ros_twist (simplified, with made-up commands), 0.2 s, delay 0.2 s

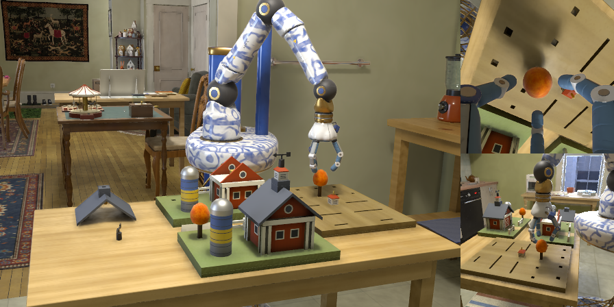R 251 341 103, 0 1 -100, 92 39 0, 63, tips 0 -39 147, 34 20 147, -34 20 147. Base. Camera 1902 88 488, -98 -3 -21, -3 100 2

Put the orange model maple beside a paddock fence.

twist: {linear: {x: 0.001, y: 0.000, z: -0.070}, angular: {x: 0.00, y: 0.00, z: 0.00}}
gripper: {position: 0.063}
thumb: {thumb_x: 0.000, thumb_y: 0.000, thumb_z: 0.000}
index: {index_x: 0.000, index_y: 0.000, index_z: 0.000}
middle: {middle_x: 0.000, middle_y: 0.000, middle_z: 0.000}
cmd_vel: {linear: {x: 0.000, y: 0.000}, angular: {z: 0.00}}
